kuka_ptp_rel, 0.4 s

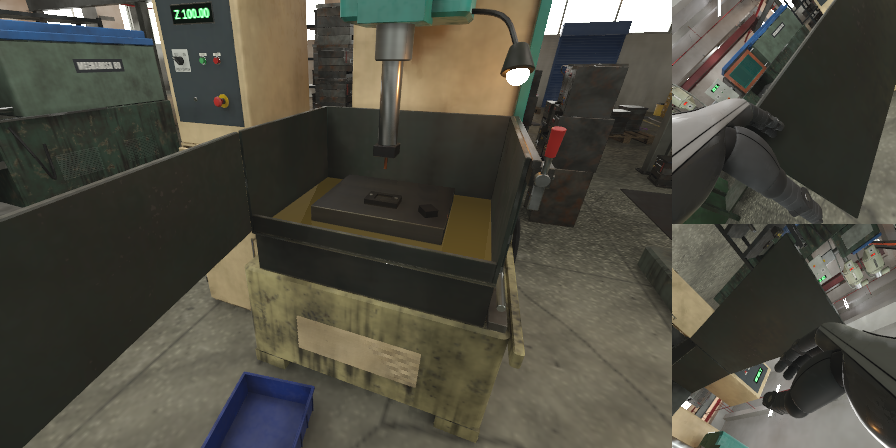R joints 42 -14 -95 88 -71 -101 -15, 410 95 909, 76 -63 18, 63 77 5, 29, tips 15 25 125, 21 69 126, 4 69 125. L joints 134 58 -112 118 -126 77 -98, 581 304 1045, 26 12 -96, -91 -30 -29, 96, tips 15 12 123, 21 -106 124, 4 -106 125. Torso joints 220. Head -22 27. Camera 190 -34 1303, 83 -33 -45, -37 -93 0

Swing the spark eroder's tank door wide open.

R: PTP_REL {A1 -0.07, A2 0.02, A3 -0.04, A4 -0.14, A5 0.00, A6 0.03, A7 0.17}
R: GRIP(28.3)
L: PTP_REL {A1 -3.01, A2 0.91, A3 -1.78, A4 -17.11, A5 -0.39, A6 -12.83, A7 -10.71}
SET_torso({t1 0.9})
